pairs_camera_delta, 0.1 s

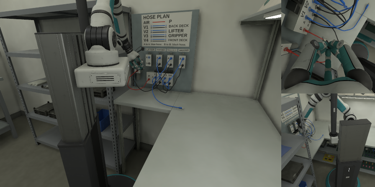R -5 -213 1264, 52 76 40, -65 65 -39, 10, tips 0 -13 147, 13 -4 146, 8 11 147, -8 10 146, -12 -4 147. Base. Camera 530, -2 -93 -37

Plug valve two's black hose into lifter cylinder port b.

position x=+6 y=-21 z=+13 rotation rx=-2.1 ry=-7.0 rz=-5.2 grip=-3 thumb thumb_x=+0 thumb_y=+0 thumb_z=+0 index index_x=+0 index_y=+0 index_z=+0 middle middle_x=-15 middle_y=-4 middle_z=-8 ring ring_x=+17 ring_y=-3 ring_z=-8 little little_x=+1 little_y=+0 little_z=+0
